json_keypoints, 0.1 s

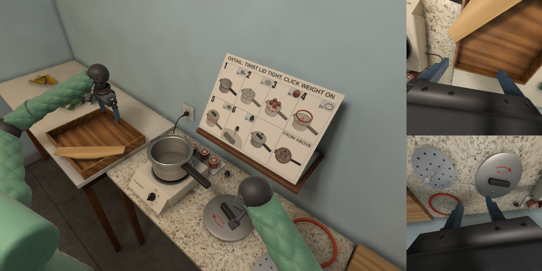R 600 -299 991, 25 3 -97, -9 100 0, 51. L 608 508 1021, 0 0 -100, 0 100 0, 110. Camera 173 -435 1716, 58 48 -66, 64 -77 1
{"right": {"points": [570.0, -302.2, 1107.5, 603.7, -334.5, 991.4, 596.9, -263.4, 991.6]}, "left": {"points": [607.9, 508.3, 1140.9, 607.6, 573.1, 1020.8, 607.6, 443.1, 1021.0]}}

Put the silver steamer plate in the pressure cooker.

{"right": {"points": [555.2, -351.6, 1081.2, 596.5, -382.5, 967.1, 588.5, -311.6, 967.3]}, "left": {"points": [607.4, 508.0, 1141.2, 607.3, 572.9, 1021.2, 607.2, 442.9, 1021.2]}}
